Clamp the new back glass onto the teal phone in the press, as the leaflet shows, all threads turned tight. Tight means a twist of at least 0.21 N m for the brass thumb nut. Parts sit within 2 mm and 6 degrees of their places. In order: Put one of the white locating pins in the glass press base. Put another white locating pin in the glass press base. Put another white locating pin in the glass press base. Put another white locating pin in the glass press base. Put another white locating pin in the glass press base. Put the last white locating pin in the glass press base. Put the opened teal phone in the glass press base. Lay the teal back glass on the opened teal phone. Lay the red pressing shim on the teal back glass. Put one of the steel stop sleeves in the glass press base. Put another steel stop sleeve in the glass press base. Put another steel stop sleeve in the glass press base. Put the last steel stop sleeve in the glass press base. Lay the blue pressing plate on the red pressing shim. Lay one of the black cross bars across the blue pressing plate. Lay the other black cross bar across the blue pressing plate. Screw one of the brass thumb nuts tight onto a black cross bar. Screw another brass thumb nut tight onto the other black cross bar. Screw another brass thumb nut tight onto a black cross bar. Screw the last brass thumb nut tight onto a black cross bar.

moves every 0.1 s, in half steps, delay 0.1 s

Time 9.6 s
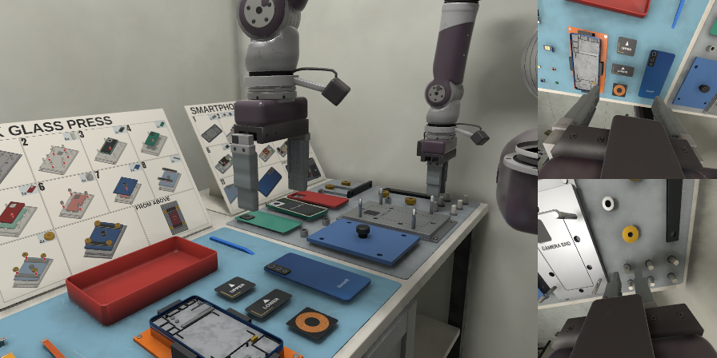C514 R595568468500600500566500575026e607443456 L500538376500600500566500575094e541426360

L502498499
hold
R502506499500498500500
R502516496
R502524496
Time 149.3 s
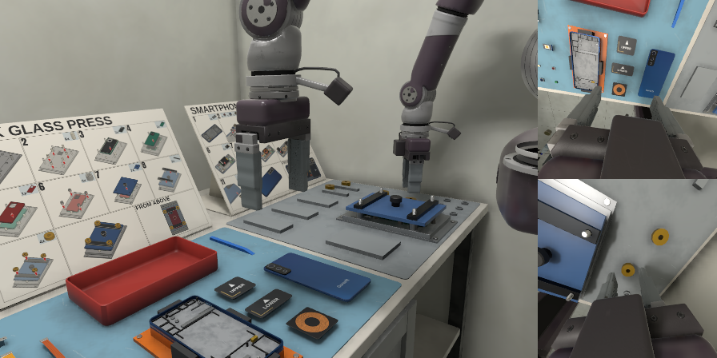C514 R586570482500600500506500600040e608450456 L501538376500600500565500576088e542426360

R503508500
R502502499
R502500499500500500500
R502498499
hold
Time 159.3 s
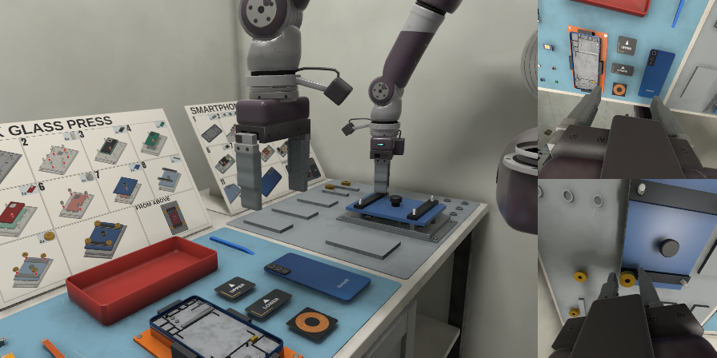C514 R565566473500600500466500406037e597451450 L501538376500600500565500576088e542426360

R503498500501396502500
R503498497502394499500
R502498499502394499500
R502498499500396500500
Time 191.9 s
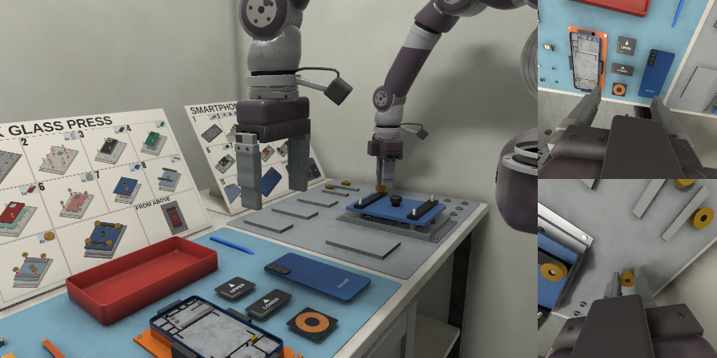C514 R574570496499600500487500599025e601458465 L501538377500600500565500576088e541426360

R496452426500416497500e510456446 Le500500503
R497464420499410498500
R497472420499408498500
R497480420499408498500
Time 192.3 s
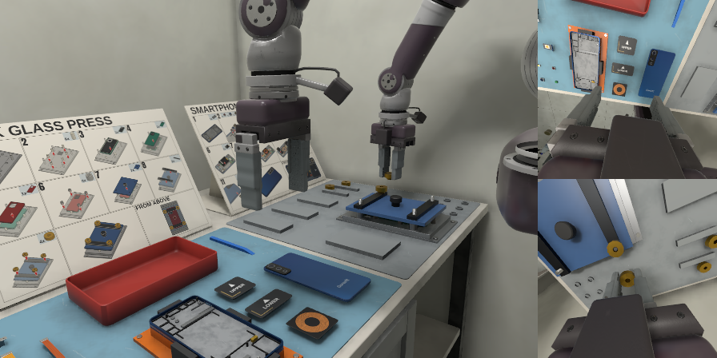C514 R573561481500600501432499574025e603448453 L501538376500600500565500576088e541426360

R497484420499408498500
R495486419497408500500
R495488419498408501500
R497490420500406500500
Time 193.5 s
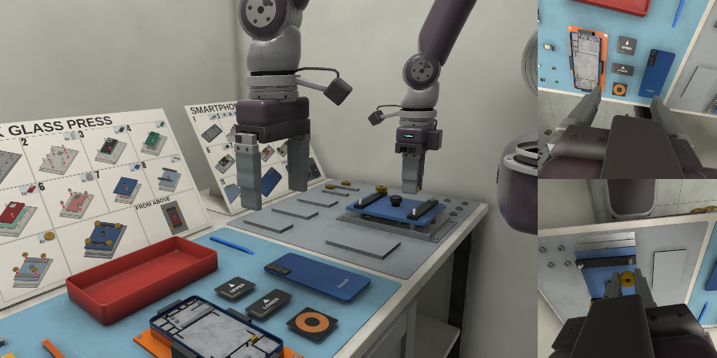C514 R570556436500600500445500417025e604438428 L501538376500600500565500576088e541426361

R501502486500486500500
R502502493500492500500
hold
hold
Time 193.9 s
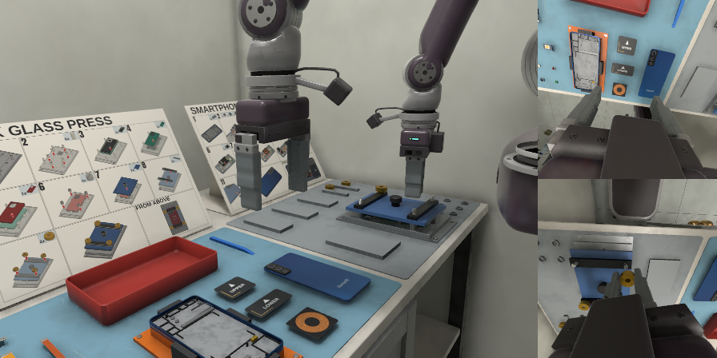C514 R570557434500600500453500411025e603439426 L500538376500600500565500576088e541426361

hold
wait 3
R506512501
R510524500
R508526501
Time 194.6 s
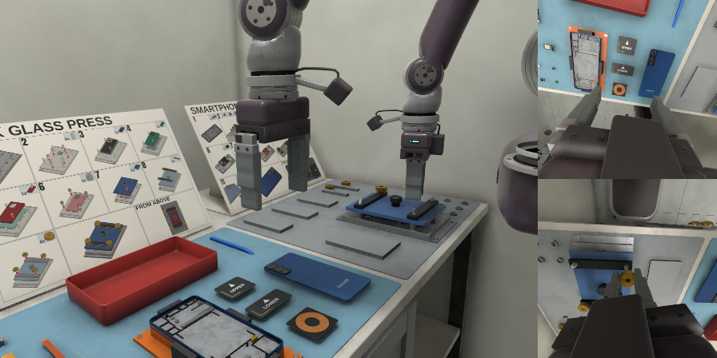C514 R570559434500600500453500411025e603439426 L501538376500600500565500576088e541426361

R503522500
R503514500
R504506499
R504504499
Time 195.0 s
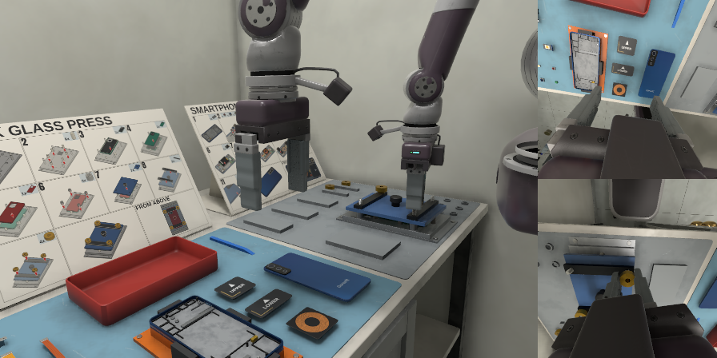C514 R571564434500600500453500411025e600442427 L500538376500600500565500576088e541426361

R503504500
R500506500
R502506499
R503506500
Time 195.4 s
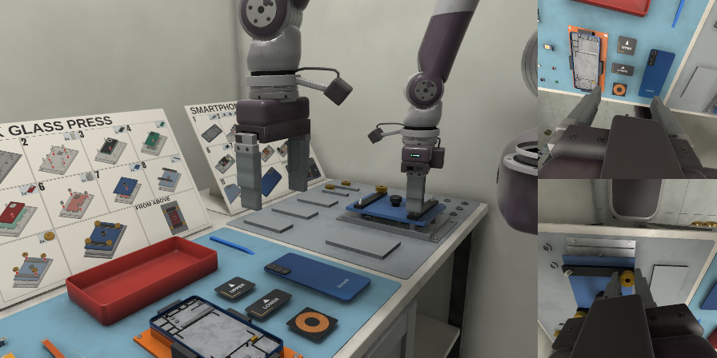C514 R571565434500600500453500412025e599443427 L501538376500600500565500576088e541426361

R502504499498506501500
R502500499498546501500
R502500499498588501500
R502500499498608501500
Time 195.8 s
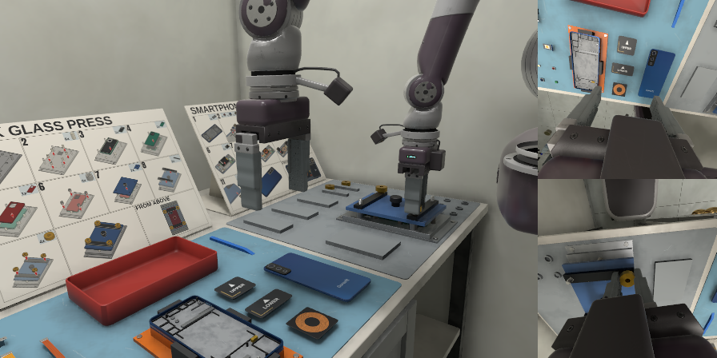C514 R571566434500600500434500425025e598444428 L501538376500600500565500576088e541426361

R502500499498610501500
R502500499498610501500e504504499
R502500499498612501500
R502500499498612501500
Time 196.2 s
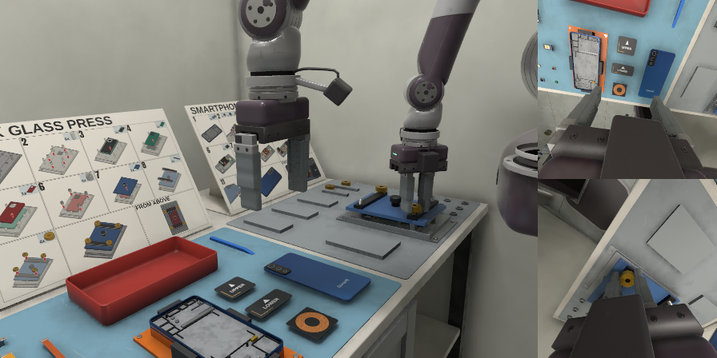C514 R571566434500600500400500497025e598444427 L500538376500600500565500576088e541426360

R502500499498610501500
R503500500498610501500
R503500500498612501500
R503500500498612501500
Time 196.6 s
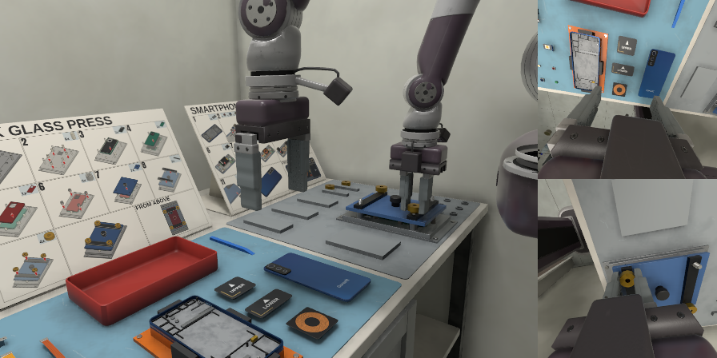C514 R571566434500600500430500572025e598444427 L500538376500600500565500576088e542426360

R504500499498610501500
R503500497498610501500
R503500497498612501500
R503500497498612501500
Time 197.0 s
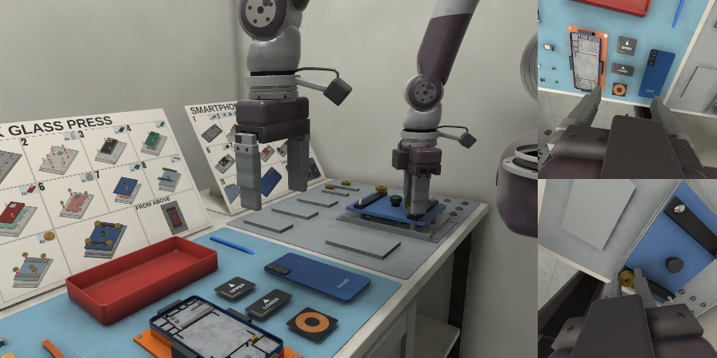C514 R571566434500600500506500600025e598444428 L500538376500600500565500576088e542426360

R503500497498610501500
R503500497498610501500
R503500497498612501500
R503500497498612501500
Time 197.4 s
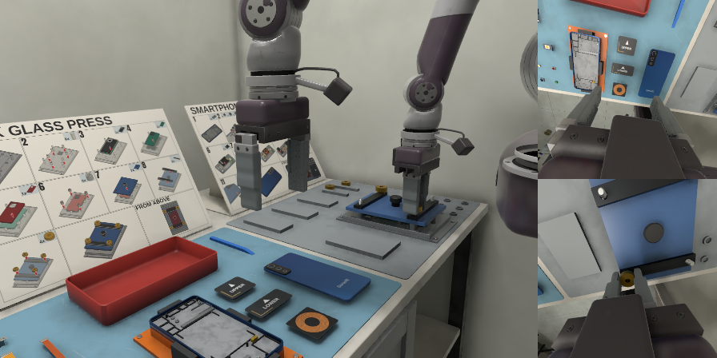C514 R571566434500600501578499563025e598444427 L500538376500600500565500576088e542426360

R503500497497610503500
R503500497497612503500
R503500497498612501500
R503500497498610501500e506504501 Le498500501
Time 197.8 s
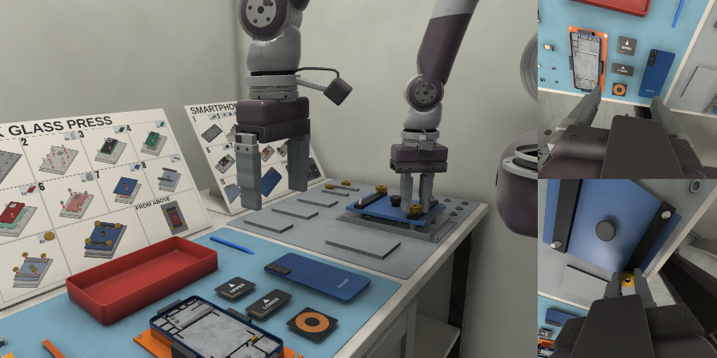C514 R571566434500600500599500485025e598444428 L500538376500600500565500576088e542426360

R503500497498610501500
R503500497498612501500
R502500499498612501500
R502500499498612501500
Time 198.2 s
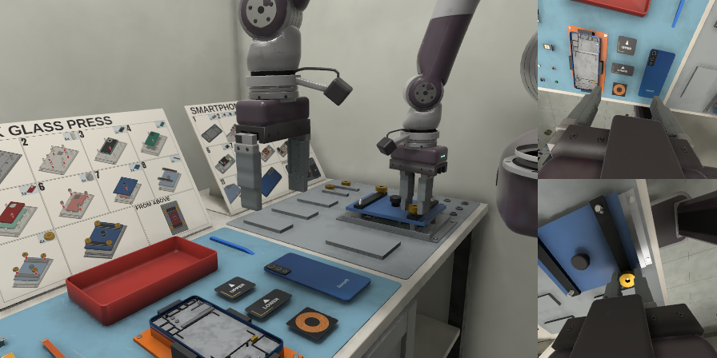C514 R571566434501600500556500417025e598444427 L501538376500600500565500576088e542426360

R502500499498604501500
R502500499500564503500
R502500499500524503500
hold
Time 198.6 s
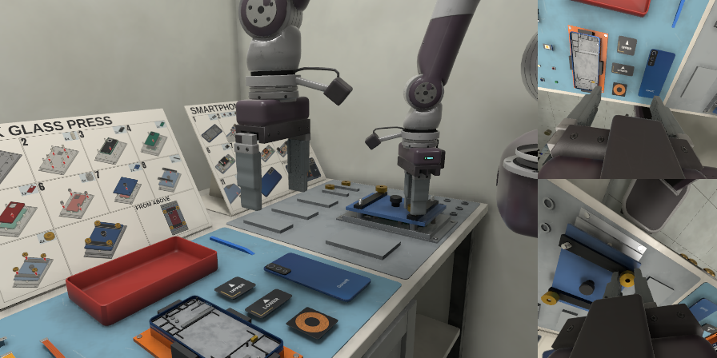C514 R571566434500600500500500400025e598444428 L501538376500600500565500576088e542426360

hold
R502500499500498500511
hold
hold
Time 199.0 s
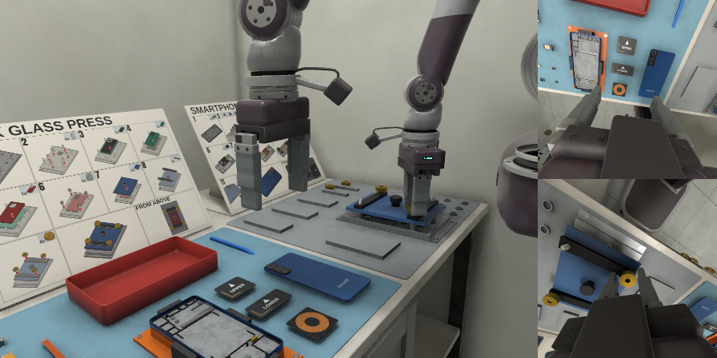C514 R571566434500600500499500400036e598444428 L501538376500600500565500576088e542426360

hold
R503498500498494501500
R503498500500458500500
R503498500501418502500
R502498499501398502500
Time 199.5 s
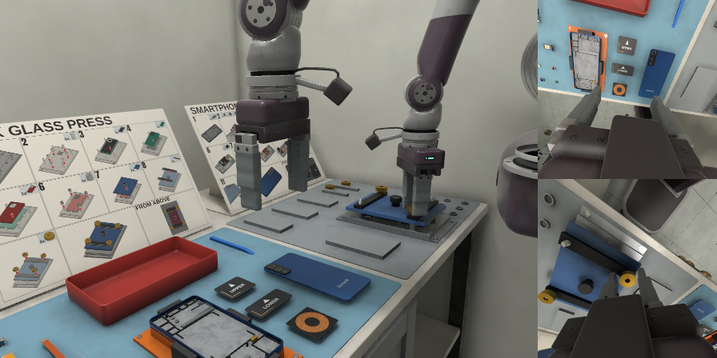C514 R571566434500600500512500401036e598444428 L501538376500600500565500576088e542426360

R503500497502394499500
R504500499502394499500
R503498500500396500500
R503498500500396500500
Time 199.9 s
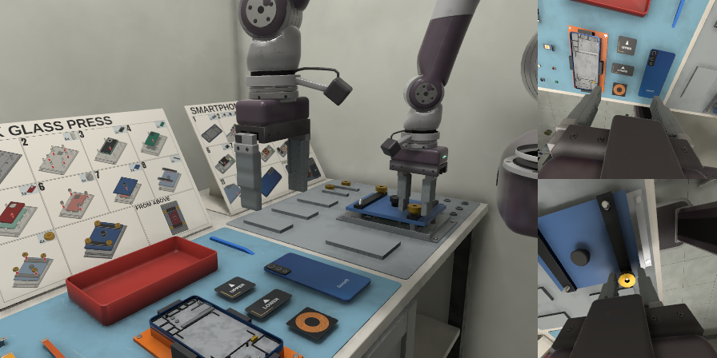C514 R571566434500600500578500437036e598444428 L500538376500600500565500576088e542426360

R503498500500394500500
R502498499501394502500
R502500499501396502500
R503500500502396499500
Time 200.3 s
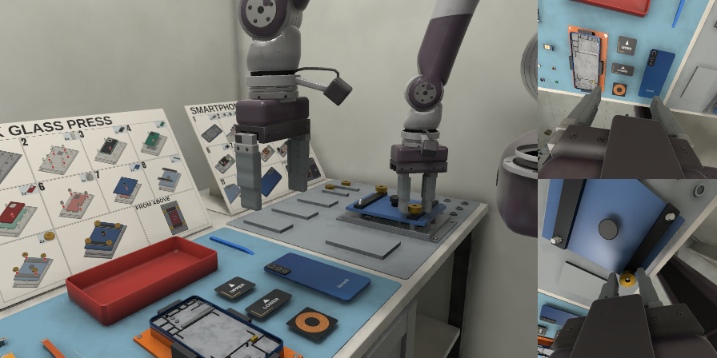C514 R571566434500600500599500511036e598444428 L500538376500600500565500576088e542426360

R503498500502396499500
R503498500500394500500
R503498500500394500500
R503498500503396500500
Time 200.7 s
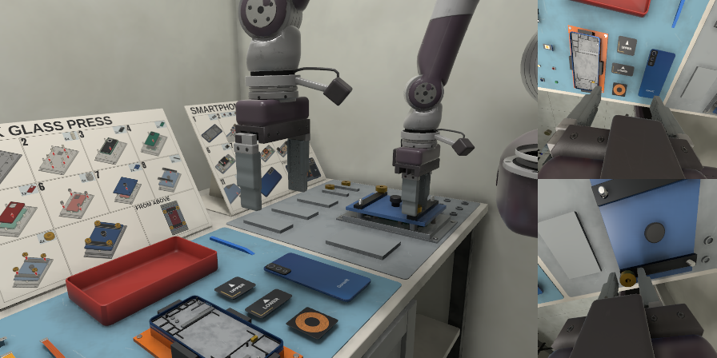C514 R571566434500600500563500578036e598444428 L500538376500600500565500576088e542426360

R502498499503396500500
R503500497500396500500
R503500500500394500500
R503498500503394500500
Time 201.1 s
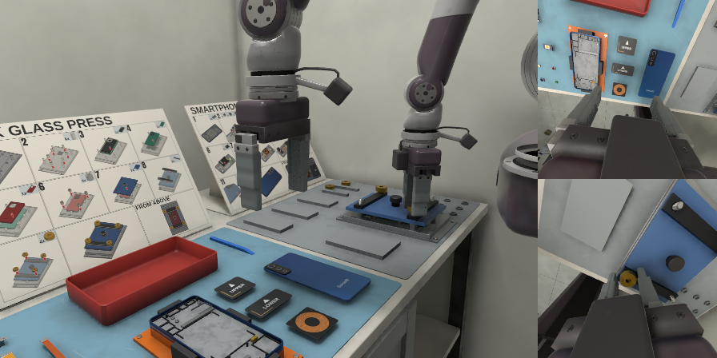C514 R571566434500600500490500599036e598444428 L501538376500600500565500576088e542426360

R503498500503394500500
R502498499500396500500e506502498 Le498500501
R502498499500396500500
R503498500501396502500
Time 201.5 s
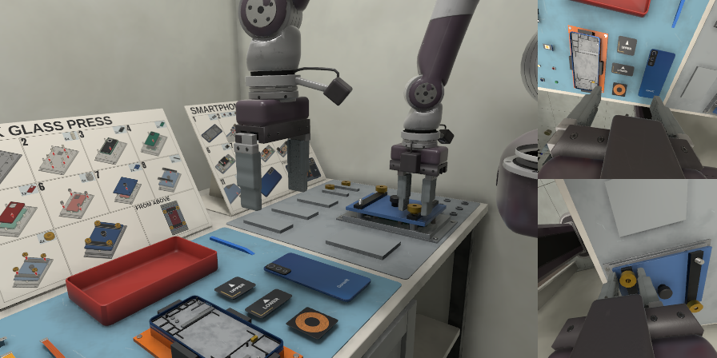C514 R571566434500600500422500563036e598444428 L500538376500600500565500576088e542426360

R503500500503394500500
R503500500503394500500
R503498500500394500500
R503498500500396500500
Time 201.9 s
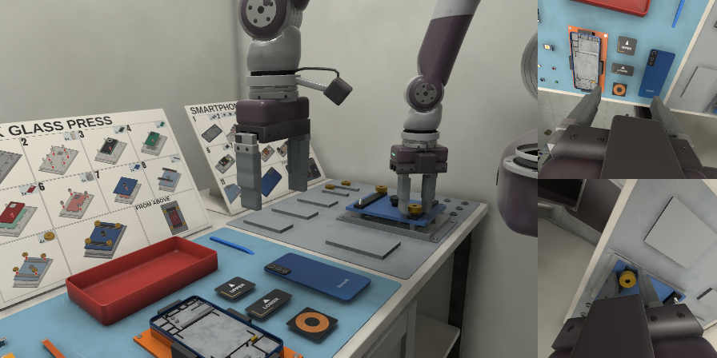C514 R571566434500600500401500489036e598445427 L500538376500600500565500576088e541426360

R503498500501404502500
R502498499501438502500
hold
hold
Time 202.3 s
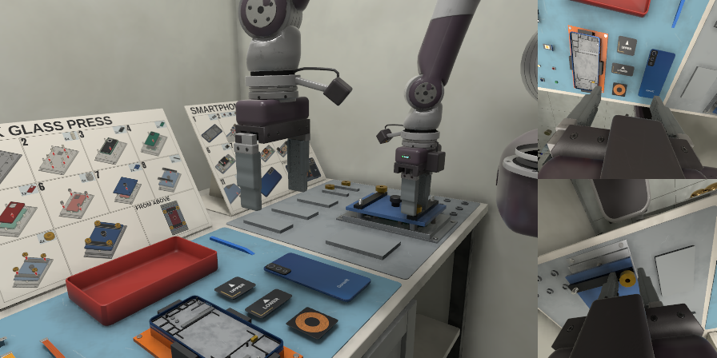C514 R571566434500600500428500431036e598444428 L500538376500600500565500576088e541426360

hold
R503500500500500500480
hold
hold
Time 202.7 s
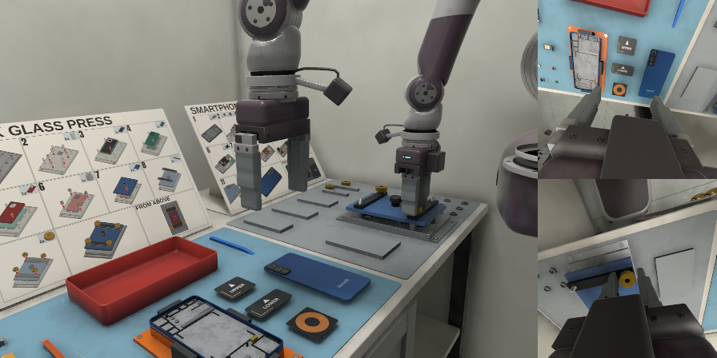C514 R571566434500600500429500430026e598444428 L500538376500600500565500576088e541426360

hold
R502498499500524500500
R502498499500566500500
R502500499498594501500
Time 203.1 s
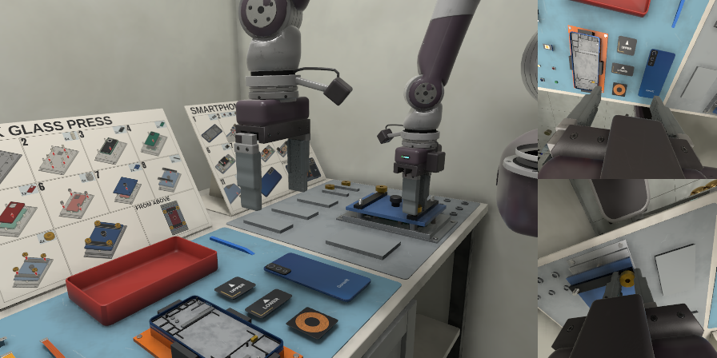C514 R571566434500600500420500440025e598444428 L501538376500600500565500576088e541426360

R502500499498604501500
R502500499498606501500
R502498499498604501500
R503498497498604501500
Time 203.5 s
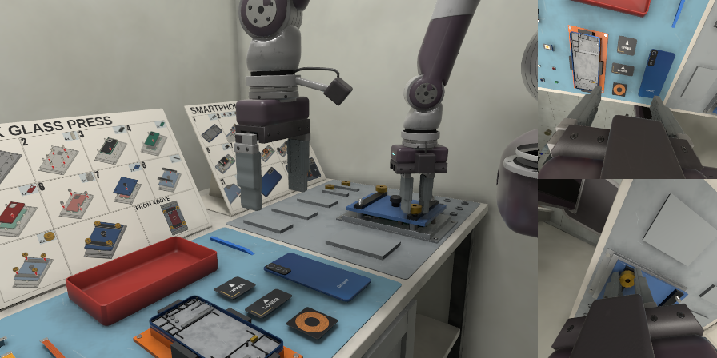C514 R571566434500600501401500513025e598444428 L501538376500600500565500576088e541426360

R503498497498606501500
R503498497497606503500
R502498499497606503500
R502500499498604501500
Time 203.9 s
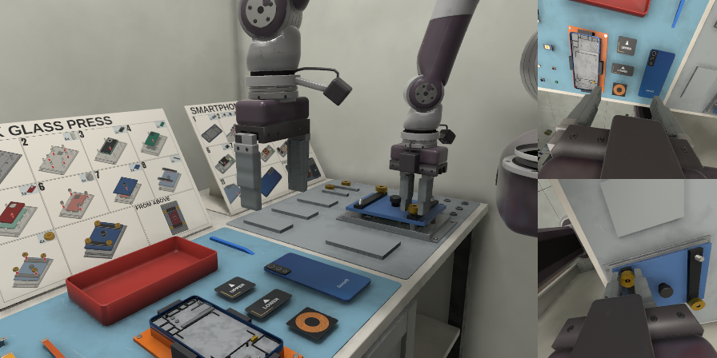C514 R571566434500600500439500579025e598444428 L500538376500600500565500576088e542426360

R502500499498604501500
R502500499498606501500
R503498497498606501500
R503498497498604501500
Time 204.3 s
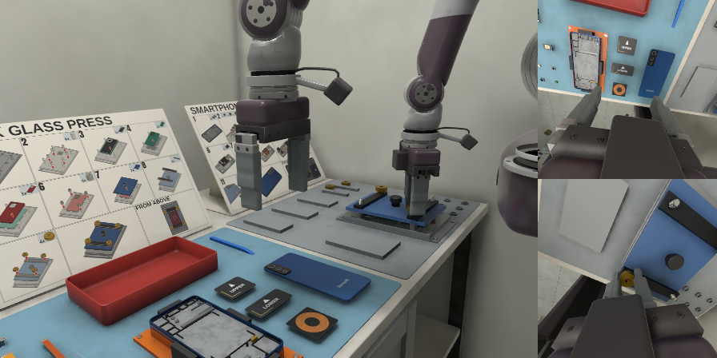C514 R571566434500600501513499599025e598444428 L501538376500600500565500576088e541426360

R503498497498604501500
R503498497498606501500e506504501 Le498500501
R503498497497606503500
R503500497497604503500
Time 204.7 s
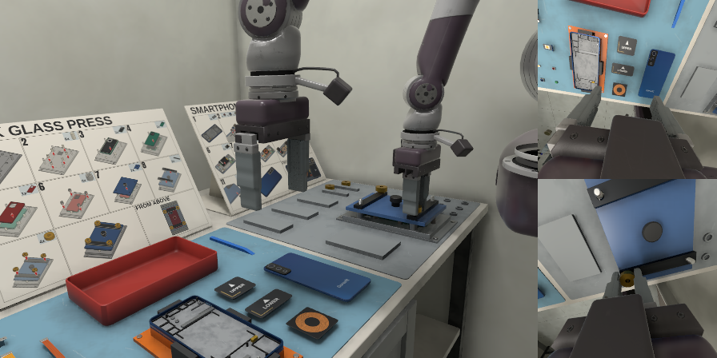C514 R571566434500600501579499561025e598444427 L500538376500600500565500576088e542426360

R503500497497604503500
R503500497498606501500
R502500499498606501500
R502500499497606503500
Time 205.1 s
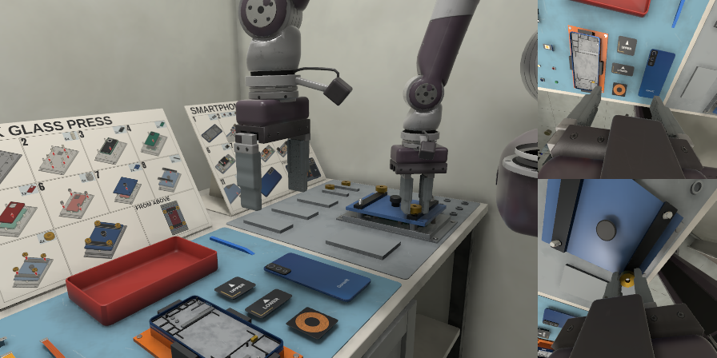C514 R571566434500600501599500487025e598445427 L500538376500600500565500576088e541426360

R502498499497604503500
R502498499498604501500
R502498499498606501500
R502498499498606501500
